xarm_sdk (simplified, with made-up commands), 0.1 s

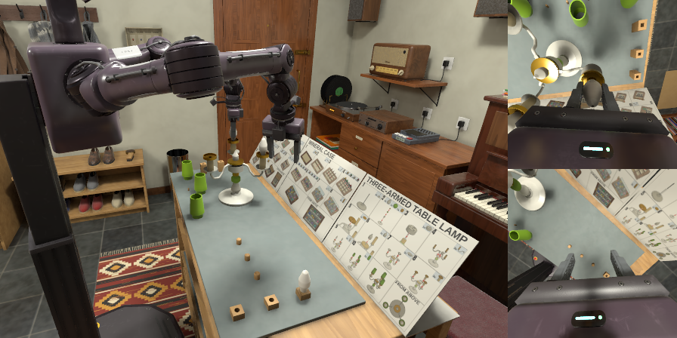R 530 -362 369, 18 11 -98, 53 -85 0, 68. L 646 152 281, -1 1 -100, 43 90 1, 33. Base. Camera -22 -1033 714, 50 76 -41, 84 -55 1
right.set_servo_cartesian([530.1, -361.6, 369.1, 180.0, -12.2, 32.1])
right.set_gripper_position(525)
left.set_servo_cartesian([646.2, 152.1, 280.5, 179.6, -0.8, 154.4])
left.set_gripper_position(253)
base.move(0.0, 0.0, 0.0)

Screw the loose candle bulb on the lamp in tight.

right.set_servo_cartesian([530.5, -361.4, 369.4, 180.0, -12.2, 32.1])
left.set_servo_cartesian([646.5, 151.7, 280.5, 181.1, -0.2, 128.9])
left.set_gripper_position(176)
